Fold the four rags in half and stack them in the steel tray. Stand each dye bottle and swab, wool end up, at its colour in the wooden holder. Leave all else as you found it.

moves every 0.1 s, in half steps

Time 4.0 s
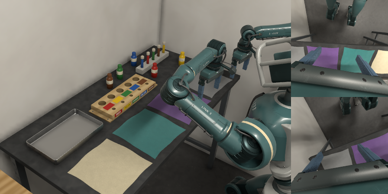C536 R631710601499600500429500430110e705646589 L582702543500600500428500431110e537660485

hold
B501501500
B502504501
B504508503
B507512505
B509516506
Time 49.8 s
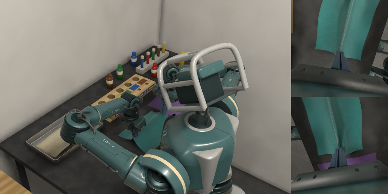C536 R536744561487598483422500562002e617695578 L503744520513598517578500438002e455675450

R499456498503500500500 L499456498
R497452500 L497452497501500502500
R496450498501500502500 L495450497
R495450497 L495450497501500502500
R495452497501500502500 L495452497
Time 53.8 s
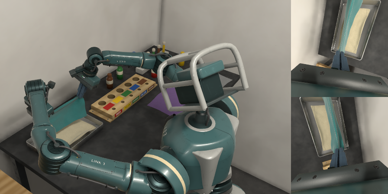C536 R438713549463593500423469555002e531678562 L408713507488593535577531444002e445675420

R469504526503502503500 L465504521
R472504523504500502500 L469504518503500503500
R474506519 L474504516
R478506518501500502500 L477506514
R483510517 L482510513500498503500
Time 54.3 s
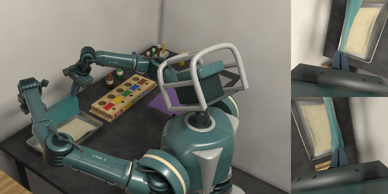C536 R431715555461592502423467555002e525680556 L400715512487592537576533445002e446677429

R486514514 L483514511
R487518513 L484518508
R489520512 L488520507
R491518511 L490518506
R494516508 L491514505
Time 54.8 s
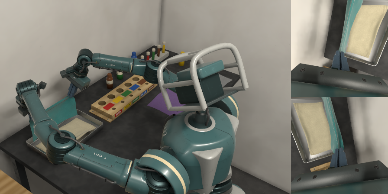C536 R427719558461592501423467555002e522682552 L396720515486592537577534445002e446680434

R497510505 L495508504
hold
hold
hold
hold
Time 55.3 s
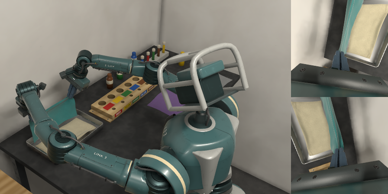C536 R426721558461592502423467555002e521683552 L396721516485592537577534445002e447681435

hold
hold
hold
L499500498
hold
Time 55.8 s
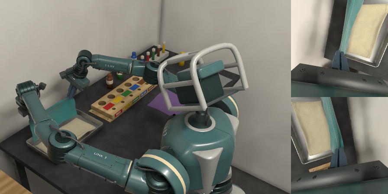C536 R426721558461592502423467555002e521683552 L396721516485592537577534445002e447681435

hold
hold
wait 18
R498506501 L497506500
R498512501503500500500 L494512499
R497518503 L494518499
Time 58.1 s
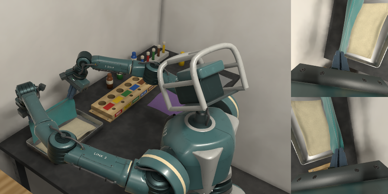C536 R426722558461592502423466555002e521684552 L395722516486592537577534445002e446681435

R497520503 L496520498
R501520502 L497520497
R506520498 L502520496
R513518494501502502500 L512518490
R521516488 L520514483498500501500
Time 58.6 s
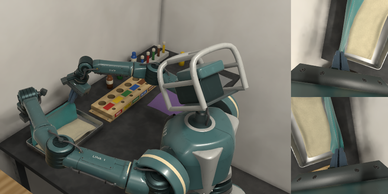C536 R427727557460592503424465555002e523686555 L397727514485592536576534445002e445684432

R524512485 L522512482
R523512486502500499500 L520512483e494494468
R521514488 L518514485500500500500e496494470
R521516488 L518516485
R519518489 L518518485
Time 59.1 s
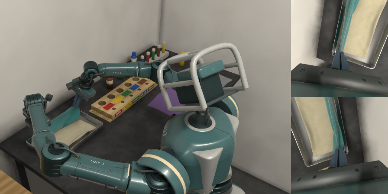C536 R433731553460592503424465555002e529687561 L403731510485592536576534445002e444683424

R518520490 L517520486
R517522489 L514522486
R517524489 L514522486
R518522490 L515520487
R518520490 L515520487
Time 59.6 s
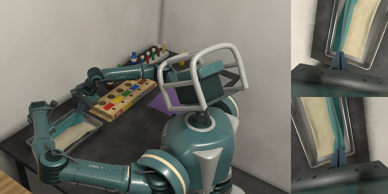C536 R438737550460592503424465555002e532689565 L407737507485592536576534445002e443685418

R516520492 L515522487
R518522490 L515522487
R517522489 L515522487
R517522489 L517520486
R518522490500500500500 L517520486
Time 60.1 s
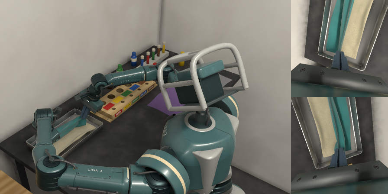C536 R442742547460592503424465555002e535691567 L412742504485592536576534445002e442686413

R519520489 L515520487
R518520490 L515522487
R517522489 L514522486500500500500
R518522487 L514520486
R518520490 L515520487
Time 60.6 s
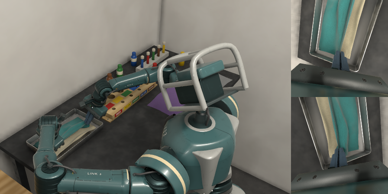C536 R447748543460592503424465555002e537693570 L416748501485592537576534445002e442688409

R516518492 L515518487
R514516491 L514516488
R510512494 L509512492
R507510496 L505510493
Re501494502 L503506495e500500497
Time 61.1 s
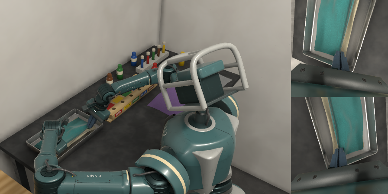C536 R449751541460592503424465555002e539695571 L419751499485592537576534445002e442689406

Le500496500
R503500500
hold
hold
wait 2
R501500502502500499510 L500500500500500500510
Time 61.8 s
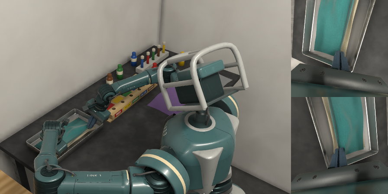C536 R449751541460592503424465555002e539694571 L419751499485592537576534445002e442689406

R501500502502500499508 L499500498500500500508
R500500500500500500500 L500500500
hold
hold
hold
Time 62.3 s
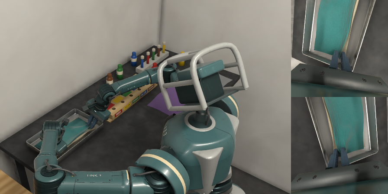C536 R450751542461592503424465555010e539694571 L419751498485592537576534445010e442689406

R499500498500500500507 L500500500500500500507
hold
hold
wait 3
R502498499 L502498499
R505490496 L505490496
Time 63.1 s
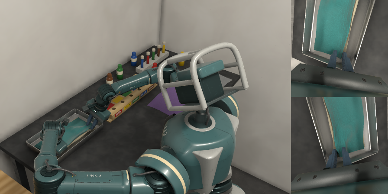C536 R450751541461592503424466555017e539694571 L419751498485592537576534445017e442689406

R509480495500500500505 L508480494500500500505
R512468493 L514468491499500498500
R515458490497500497506 L518458490497500497507
R518452487496500495500 L517452489497500497500
R519452489496500495504 L517452489496500495504
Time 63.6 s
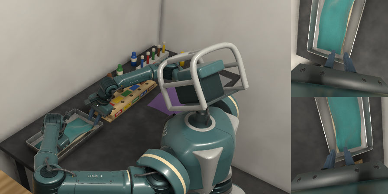C536 R453742539462593502423468555026e541689572 L422742496486593535577532445026e443685403

R521456491496500495500 L521454491495500494500
R525460492496500493505 L526458494495500494505
R530460496496500493500 L531460497495500494500
R536460499495502494504 L536462499495500494504
R541464502495502494500 L541464502496500493500e505476506
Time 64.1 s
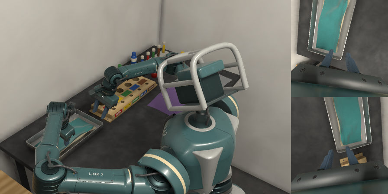C536 R462729537468595498422475557039e545684574 L431729494492595531579525443039e444680403

R544466503495500494504 L544466505496502493504
R548468504495500494500 L546468506495502494500
R548470507496500493500 L549470509495500494500
R542478507496500493500 L542478509496500495500
R532486507 L531486506496500495500
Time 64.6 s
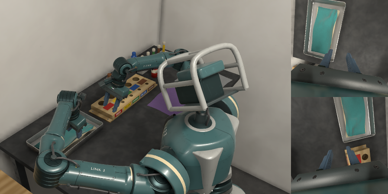C536 R475721539473596494421481558043e553681577 L443722496498596527579518442043e445674406

R517494504499500498500 L517492504
R506498501
hold
hold
R514504514499500498500 L514504514
R529506528 L532508528
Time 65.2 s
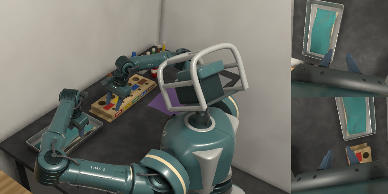C536 R477721540474596494420482558043e557681579 L446721498498596527580517442043e445673409

R546510542499500498500 L546510542
R555512550e565508519 L555512550500500497500
R558512554499500498500 L559512555e508488563
R559512555497500497500 L560512557
R560514554 L562512555499500498500
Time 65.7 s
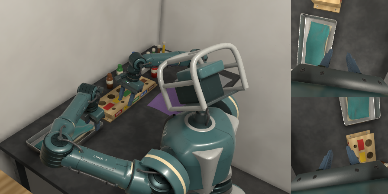C536 R492724554475597492420484558043e575684584 L461724512499597526580516442043e447671424

R560512554499500498500 L560514554
R559512555499500498500 L559514555
R556512552497500497500 L558512554500500497500
R547510544 L548510546
R535508533 L535506533
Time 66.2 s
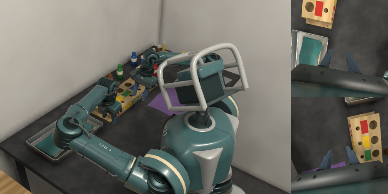C536 R507728569476597491420486558043e593689584 L476728526501597525580514442043e452671442

R520504517 L518504516
L505502503
hold
hold
R487500490 L487500490
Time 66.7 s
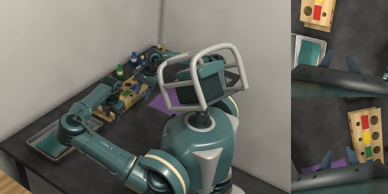C536 R509728571477597491420486558043e595689584 L478728528501597525580514442043e453671444

R472500479499500498497 L474500478499500498497
R460502468 L460502468
R452502462500500497495e442486502 L451502463497500497495e483502457
R441504458499500496500e433486501 L443502456
R436504457497500497497e424486496 L437504456497500497497
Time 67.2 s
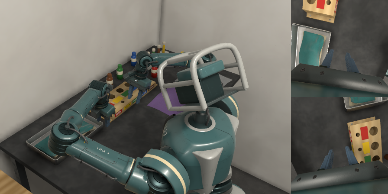C536 R498729562479597490420489559038e581687585 L467728519503597524580512442038e448672433

R436506457e430492494 L436508457
R437506462499500498497 L437508462497500497497
R438508463497500497500 L436508464
R438510466497500497496 L435508466497498497496
R438512469 L436510467496498498500
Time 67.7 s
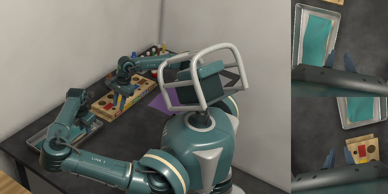C536 R480731551482598488419493559028e561686581 L450731508506597522581508442028e445677422

R439512470499500498500 L439510470496500498500
R439514473497498497500 L440512472497500497500
R440516475497498497500 L440516475497500497500
R441522479497500497500 L440524477497500497500
R442530483497500497497 L441530482497500497497
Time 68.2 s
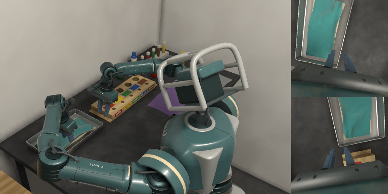C536 R463735544486598486419497558028e543688573 L433735501509598520581504442028e443682417

R444536486497500497500 L444536486497500497497
R450538490 L450536493496500498500
R459530495499500498500 L459530495496500498500
R472522497 L471524496
R486512499 L486512499
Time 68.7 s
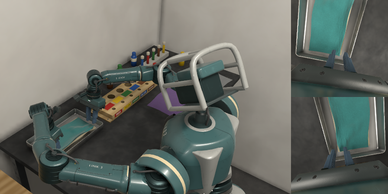C536 R451744541489598484419500558025e531692564 L420744498512598517581500442025e443687420

L497504500500500500500
hold
hold
R502508499500502500497 L502510499498500501497
R504518499502502499495 L503520497497500503495
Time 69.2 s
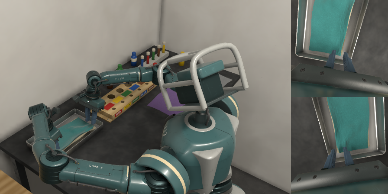C536 R451745541488598484419500559024e531693564 L420745498512598517581500441022e443688420

R506524501503500497500 L503526497497500503500
R506522501 L503524497497498503500
R503516500 L503518497
R501512502 L502512499498500501500
R501510502 L499510498
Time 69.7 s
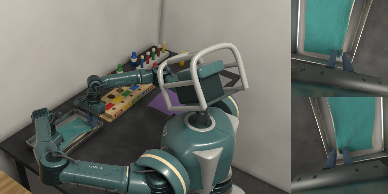C536 R452750541489598485419500559020e531695564 L421750498510598514582500442020e443689421

R500510500 L500510500
R500508500 L500508500
R500508500 L500508500
hold
hold
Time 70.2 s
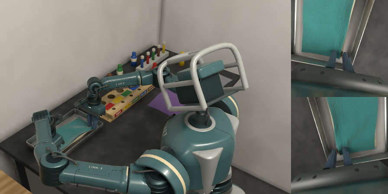C536 R452752541489598485419500559020e531696564 L421753498510599514581500442020e442690421

hold
R500502500 L500502500
L500504500
R500504500 L500506500
R500504500500500500495 L500506500500500500495
R498502501 L498504501
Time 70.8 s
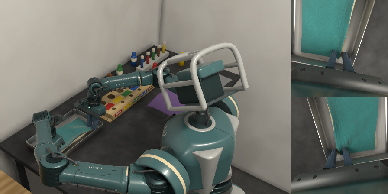C536 R452753541489598485419500559017e531696564 L420754498510599514581500442017e442691421

R496500501500500500493 L497500503500500500493
R496500501 L497500503
R497500503500500500497 L497500503500500500497
R497500503 L497500503
R497500503 L497500503500500500495
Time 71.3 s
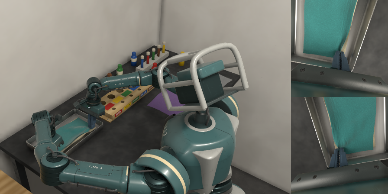C536 R451753542489598485419500559004e530696563 L420754498510599514581500442003e443691422

R497500503 L497502503
R497500503 L497502503
R496500501500500500495
hold
R500502500 L500500500
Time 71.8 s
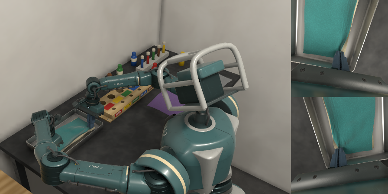C536 R450753542489598485419500559002e530696563 L419754499510599514581500442002e443691422

hold
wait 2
R497494503 L495494504
R492488506 L492486506
R490484506 L491484508
R490484506 L490484506
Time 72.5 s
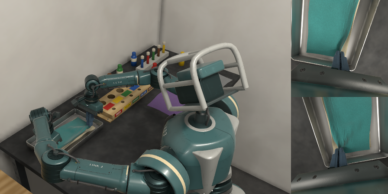C536 R448750543489598485419500559002e529696562 L417751500510598514582500442002e443691424

R491484508 L490484506
R492486506 L492486506
R495490504 L495490504
hold
hold
hold
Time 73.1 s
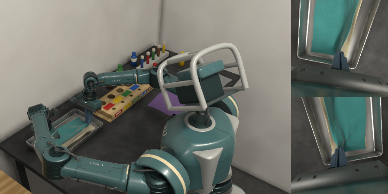C536 R447748544489598485419500559002e527694561 L416748501510599514581500442002e443689426

R494496502501500502500 L496496501501500502500
R490490506503500503500 L491488505503500503500
R486482509505500506500 L486480509507500505500
R483476511506500508500 L483476511508500506500e502484499
R480472514506500510500 L479470512508500509500
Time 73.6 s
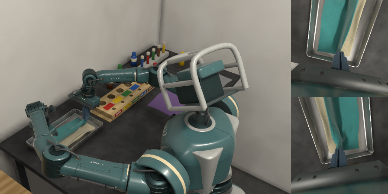C536 R444743547485598489419494558002e527692560 L413744503505598519581507442002e443687426

R479472515506500510500 L477466514508500509500
R477470516507500512500 L479468515509500511500
R477468514507498512500 L477468516509502511500
R479468515507498512500 L476466515511502509500
R477468516509500514500 L479466515512500511500
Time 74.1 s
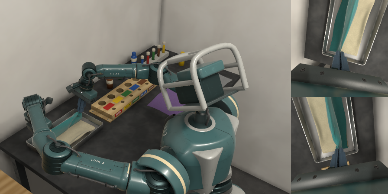C536 R437735551473596495420481557002e527688559 L406735507496596527580519443002e444684426

R479466515509500514500 L479466515510500512500
R479466515507500512500 L479466515510500512500
R479464515507500512500 L479466515510500512500
R480464514509500514500 L480464514510500512500
R482464513509500514500 L482464513509500511500
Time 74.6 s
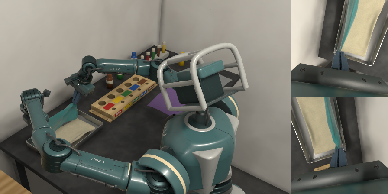C536 R432725555462592503423467555002e527684559 L401725511485592536577534445002e444681426

R483464514509500514500 L483464514509500511500
R483466514509500514500 L485466513507500512500
R486470512508500509500 L486468512507500512500
R488476507506500508500 L489474509508500509500
R491482505505500506500 L491482505505500506500
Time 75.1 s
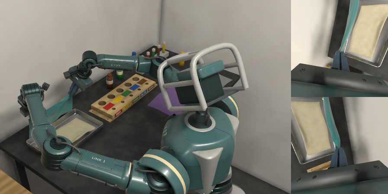C536 R428716557453588509427456552002e527681559 L397716514477587543573545448002e445678425

hold
R498498501 L498498501
R500500500 L500500500
hold
hold
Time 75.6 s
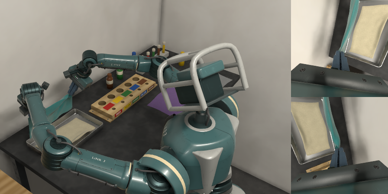C536 R428716558453588509427455552002e527680558 L397716514476587543572545448002e445678425

hold
hold
hold
hold
hold
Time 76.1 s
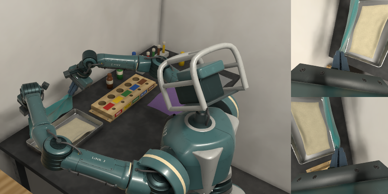C536 R428716558453588509427455552002e527680558 L397716514476587543572545448002e445678425

hold
hold
hold
hold
hold
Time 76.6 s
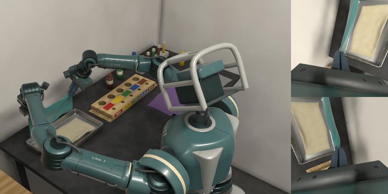C536 R428716558453588509427455552002e527680559 L397716514476587543572545448002e445678425

hold
hold
hold
hold
hold
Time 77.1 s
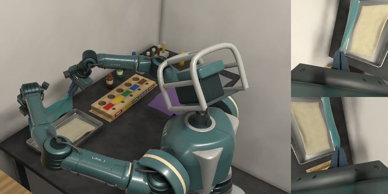C536 R428716558453588509427455552002e527680558 L397716514476587543573545448002e445678425

hold
hold
hold
hold
hold
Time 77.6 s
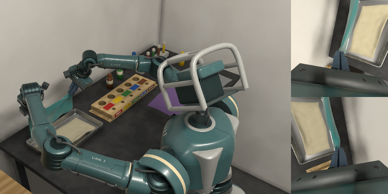C536 R428716558453588509427455552002e527680558 L397716514476587543572545448002e445678425

hold
R494500505 L494500505
R486500512 L485500510
R479502515500500503500 L480500517
R474502519 L475500520501500502500
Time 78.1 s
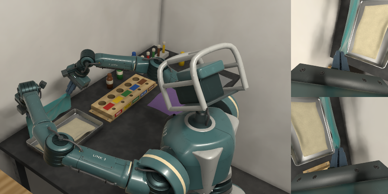C536 R424716560452587509428455552002e525681556 L393716517476587543573545448002e446678429

R473500520 L474500522
R474498519501500502500 L474500519
R479500515 L479500515500500503500
R485500513503500503500 L483500511
R489502509 L489502509501500502500
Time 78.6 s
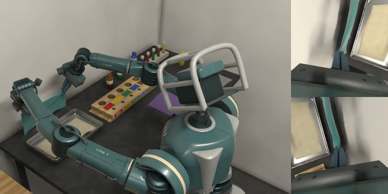C536 R418716565451586510428453552002e519682547 L387716521475587543572546448002e449680440

R494504508 L492504506
R495508504 L495508504501500502500
R497512500 L498512501
R500520500 L499520498
R500526500 L499526498
